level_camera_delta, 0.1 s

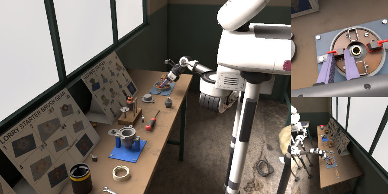R 95 745 1578, -61 77 20, 31 0 95, 19. Base. Camera 793, -1 47 88, 100 3 0

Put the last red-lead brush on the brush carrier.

R500500500500500501515 B500500500
